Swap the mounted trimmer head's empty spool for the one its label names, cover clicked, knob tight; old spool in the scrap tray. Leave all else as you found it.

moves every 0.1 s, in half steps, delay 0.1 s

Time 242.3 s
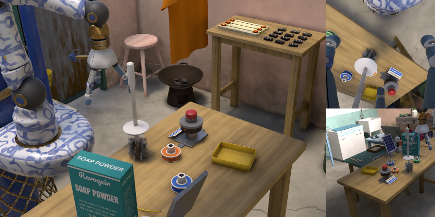C530 R448662567500600500558500581142t500418647i571541647m429541647e369585583

hold
R500496500
R500484500e500484500
R500468500e500466500
R500454500e500456500
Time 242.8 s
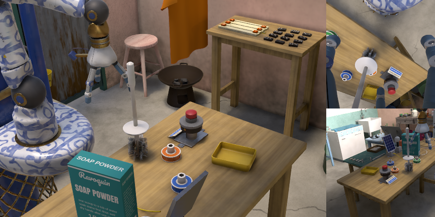C530 R448659567500600500558500581142t500418647i571541647m429541647e369584583

R500446500e498456500
R500446500e498456500
R500454500e500456500
R500458500e500456500
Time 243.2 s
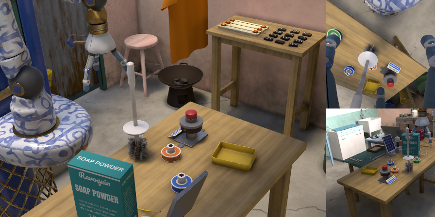C530 R448649567500600500558500581142t500418647i571541647m429541647e369575583

R500458500e500456500
R500458500e500456500
R500458500e500456500
R500460500e502456500
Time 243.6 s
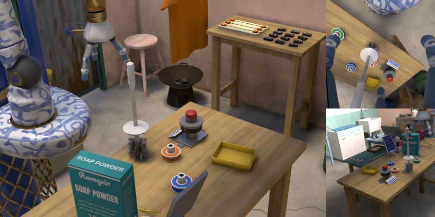C530 R448641567500600500558500581142t500418647i571541647m429541647e369566583

R500470500e502458500
R500486500e502474500
hold
hold
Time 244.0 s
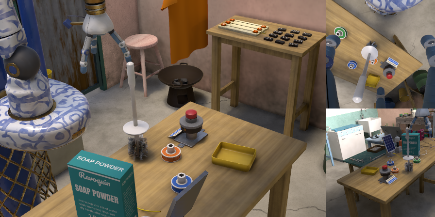C530 R448635567500600500558500581142t500418647i571541647m429541647e369558583

hold
hold
hold
B503506500
B508518500
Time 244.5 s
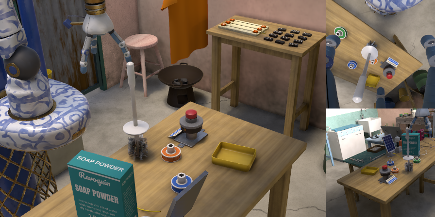C530 R448635567500600500558500581142t500418647i571541647m429541647e369558583

B514532500
B519544500
B523552500
B525556500
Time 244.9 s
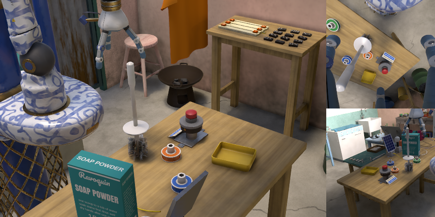C530 R461635575500600500558500581142t500418647i571541647m429541647e380558590

B525556500
B523551500
B519543500
B514531500
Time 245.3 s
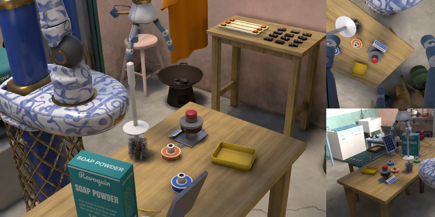C530 R483635588500600500558500581142t500418647i571541647m429541647e402558603

B507517500
hold
hold
hold
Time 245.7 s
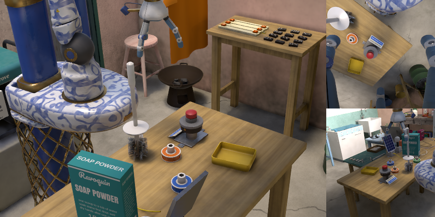C530 R488635591500600500558500581142t500418647i571541647m429541647e410558608

R502500500
hold
hold
hold
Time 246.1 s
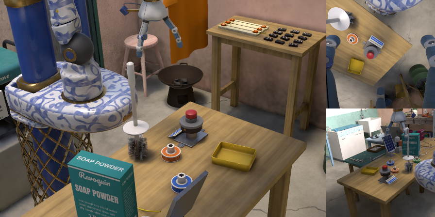C530 R488635591500600500558500581142t500418647i571541647m429541647e410558608

hold
R512508493500508500500t500505500i495497500m505497500
R521518487500520500500t500511500i491495500m509495500
R527526484500540500500t500511500i490494500m510494500
R523528487500558500500t500509499i491495499m509495499
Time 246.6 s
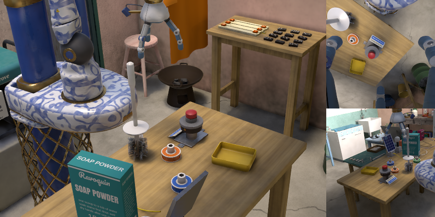C530 R490637590500600500563500577135t500424647i565538647m435538647e412558607

R521530487500580500500t500507500i491495500m509495500
R519532487500596500500t500505500i490494500m510494500
R519532487500606498500t500506500i490494500m510494500
R519532487500610498500t500507500i490494500m510494500
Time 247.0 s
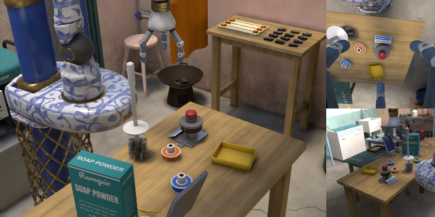C530 R495643587499600500594500534110t500435647i553531647m447531647e420557605

R519532489500612500500t500508500i490494500m510494500
R519532489500614500500t500508500i490494500m510494500
R519532489500614500500t500508500i496498500m504498500
R519532489500614498500t500508500i496498500m504498500
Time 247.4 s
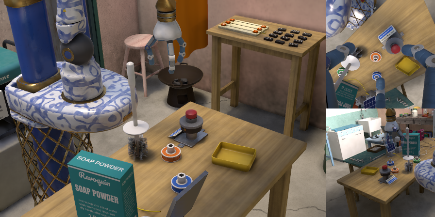C530 R499650584500600500589501455085t500444647i541524647m459524647e426557603

R519532487500614500500t500509500
R519532487500612500500t500502500i495497499m505497499
R519532489500612500500t500513498i481489495m519489495
R517532489500614500500t500504500i501500500m500501500
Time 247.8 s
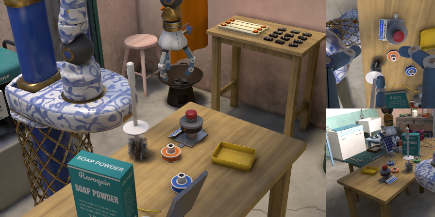C530 R504657582500600501529501404072t500453647i537521647m463521647e433558599

R517532489498614500500i505503501m495503501
R519532489498614500500
R519532489500612498500
R519532489500612498500
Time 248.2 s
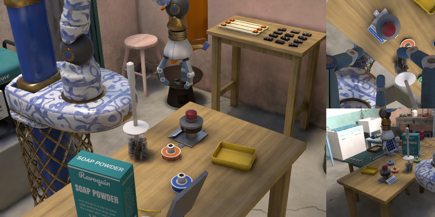C530 R507663580499600500458500409066t500458647i535520646m465520646e440559596

R519532489500610500500
R519532489500606500500
R519532487500590500500
R519532487500572500500
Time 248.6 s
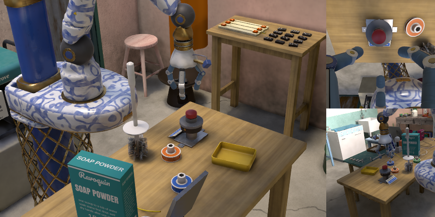C530 R512671577500600501403500475069t500458647i537521646m463521646e447562594

R521530489500548500500
R520526491498530500500
R512516493498514500500
hold
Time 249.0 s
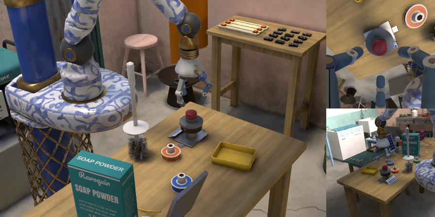C530 R516677575500600500401500514069t500458647i537521646m463521646e454564592

R500500500500500498500
hold
hold
R498512500t500503500i498499500m502499500
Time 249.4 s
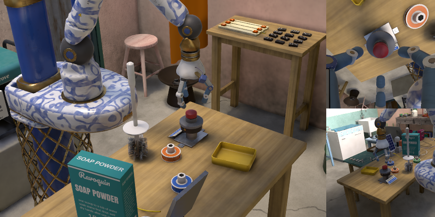C530 R517678574500600500401500516069t500458647i537521646m463521646e455565592

R498524500t500505500i496498500m504497500
R500538502t500505500
R500544502t500505500i496497500m504498500e530514504
R500540500t500505500i496497500m504498500e531514510
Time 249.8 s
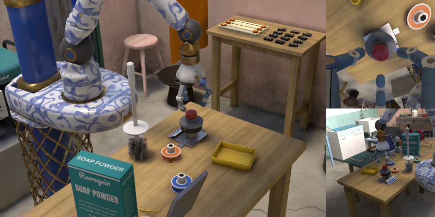C530 R516683574500600500401500516062t500462647i534520647m466519647e458566591

R500532500500500500500t500505500i496497500m504498500e527512512
R498524500t500505500i496498500m504498500e519510509
R498514500t500505500i496498500m504498500e510506507
Rt500505500i496498500m504498500
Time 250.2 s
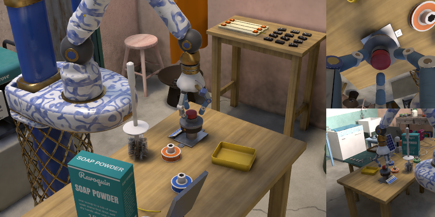C530 R516690575500600500401500516051t500468647i529517646m471517646e463569593

Rt500505500i496498500m504498500
R500500500t500505500i496498500m504498500
Rt500505500i496498500m504497500
R500500500t500500499i496498500m504497500
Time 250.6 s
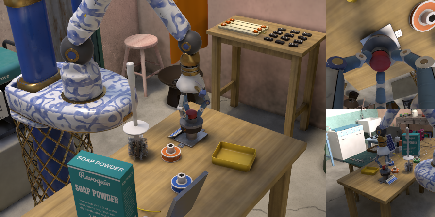C530 R516691575500600500401500516040t500474647i525514646m475515646e464569594

Rt500499499i496498500m504497500
Ri496498500m499500500
Rt500508498i492495497m509495497
R500500500500498500500t500521491i477487486m525486486
R500500500500496500500t500525488i471484481m530483481e505500510
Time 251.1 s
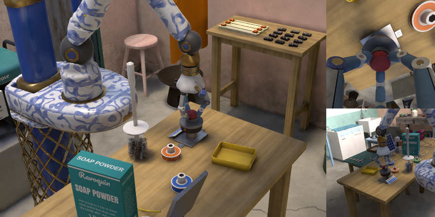C530 R516691575500600500401500516033t500475646i521512646m478513647e464569594

R500500500500494500500e505500512
R500498500500490500500i473485483
R500498500500486500500t500522489
R500498500500480500500
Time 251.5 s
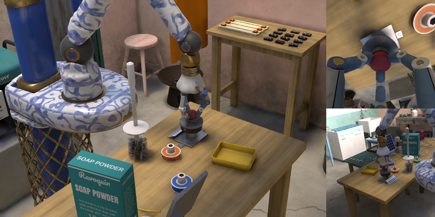C530 R516691575500600500401500510031t500476646i519512646m479512646e465569595

R500498500500474500500
R500498500500466500500
R500498500500464500500
R500498500500462500500
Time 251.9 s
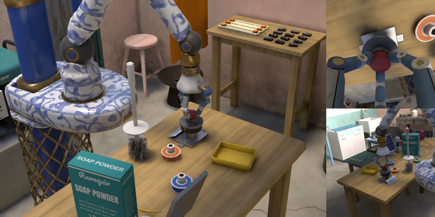C530 R517691575500600500401500490031t500476646i519512646m479512646e464569594

R498498500500464500500
R498498500500478500500
hold
Rt500524488i472483481m531484480
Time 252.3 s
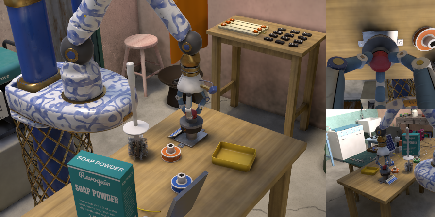C530 R517691575500600500405500470031t500476646i519512646m479512646e464569593

Rt500522489i474484483m529485482
R500498500500492500500t500527485i469481477m534482476
R500498500500466498500t500530483i465480473m537480472
R498496500500436498500t500524488i471483481m531484480
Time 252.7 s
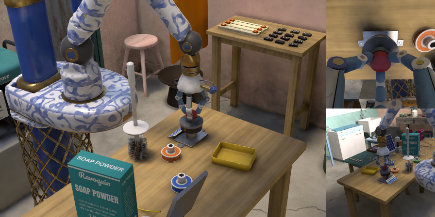C530 R517691575500600500406500466031t500477645i520512645m479512646e464569592

R498496500500408500500t500522489i474484483m529485482
R498496500500390500500t500524488i472483481m531484480
R498496500500382498500t500527486i468481478m534482477
R498496500500382498500t500530483i465480473m537480472
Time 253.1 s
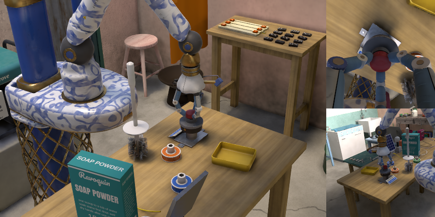C530 R517691575500600500440500420031t500477645i520511646m479512646e463569589

R498496500500382500500t500531482i464479472m538479471
R500496500500380500500
R500496500500380498500
R500496500500382498500e486502467
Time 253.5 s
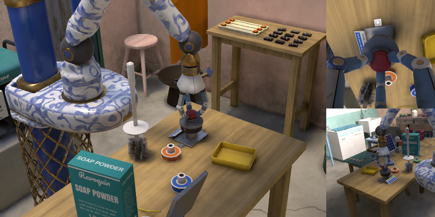C530 R517691575500600500521500402031t500477645i520511645m480512646e461569584

R500496500500382498500
R500496498500382498500
R500496498500382500500
R500496500500382500500
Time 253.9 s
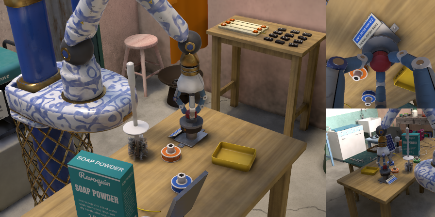C530 R516691575500600500588500452031t500477645i520511645m480512646e459570578

R500494500500382498500
R500494500500382498500
R502496500500380500500
R502494500500380500500
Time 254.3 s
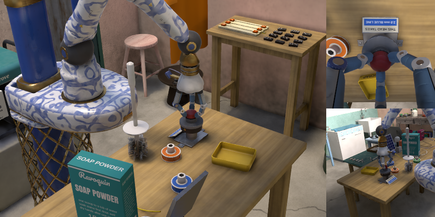C530 R516691575500600500594500534031t500477645i520511645m479512646e457572571

R502494500500382498500e486516459
R502494500500382498500i463480472
R502496500500382498500
R502496502500382498500
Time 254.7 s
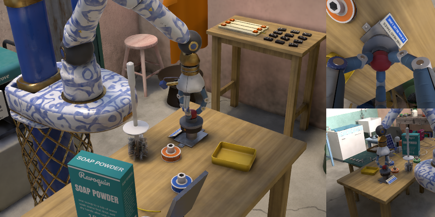C530 R516691574500600500536500593031t500477645i520511646m480512646e455575563

R502494502500382498500
R502492502500382498500
R502492502500380498500
R502490502500384498500
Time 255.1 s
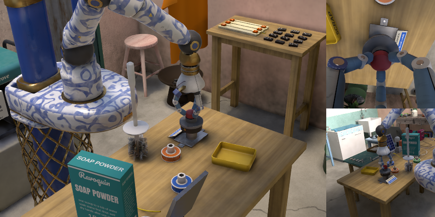C530 R516691574500600500444500583030t500477645i520512646m480512646e453580555

R502488502500400498500
R502488502500422498500e490522469
R500488502500456500500i462479470m538478469
R500488502500484500500i463478470m537477470
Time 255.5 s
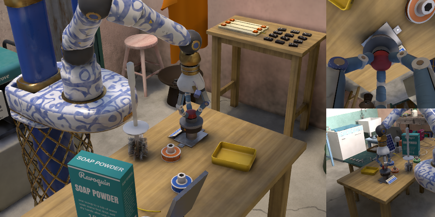C530 R516691574500600500405500532030t500478645i520512646m480513646e451585547

hold
hold
R500494502t500521489i472483482m528483482
R500496502t500507497i491495496m509495496
R500496502500504500500t500499500i500501500m499500500
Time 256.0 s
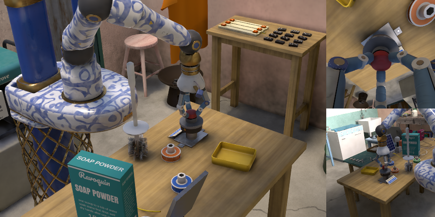C530 R516691574500600500404500529031t500478645i520512646m479513646e451586546

R500496502500508500500t500499500i501500500m499500500
R500498502500514500500t500499500i501500500m499500500
R498500502500526500500t500498499i500500499m499500499
R498500500500546500500t500494500i504503499m495502499
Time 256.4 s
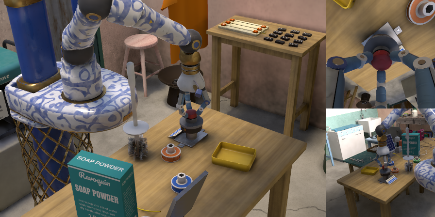C530 R517691574500600500406500534036t500476646i523514647m478514647e452585547

R498500500500568500500t500494501i505503499m495502500
R500500500502590502500t500495501
R500500500502606502500t500497501
R500500500500614502500i500500501m499500500
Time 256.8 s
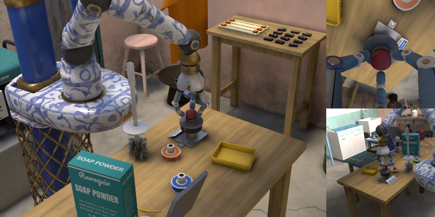C530 R516691575500600500431500572046t500470646i528516646m473516646e452581552

R498500502500616502500m499500500e508476540
R500500500500618500500
R500500498500618500500
R500498500500616502500
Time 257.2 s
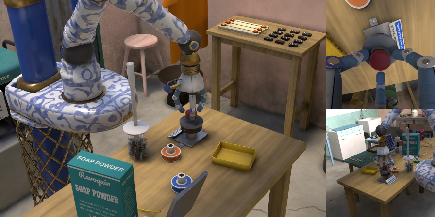C530 R516691575500600500507500600048t500468647i528516647m472516646e454576560

R500498502502616502500
R500500500502616502500
R500500500500616500500
R500500498500616502500e508490530
